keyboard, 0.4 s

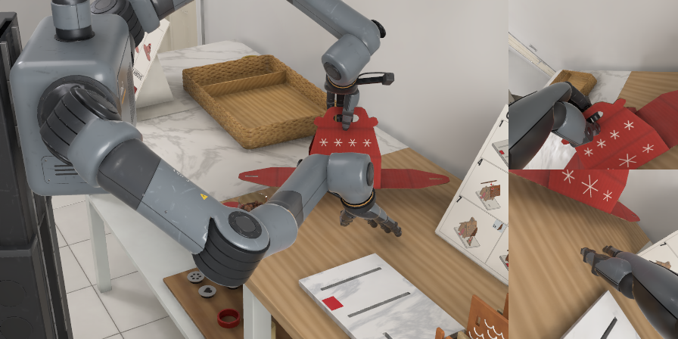R 194 882 1254, -13 98 -16, 61 21 77, 48, tips 71 87 86, 34 146 92, 6 156 97, -22 147 93. L 194 721 1508, 1 100 4, -5 4 -100, 0, tips 17 -41 121, 24 -55 123, 6 -55 124, -13 -57 119. Base. Camera 902, 0 48 87, 100 1 0

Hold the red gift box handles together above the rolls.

R> x1 L> a5 r15 w6 e16
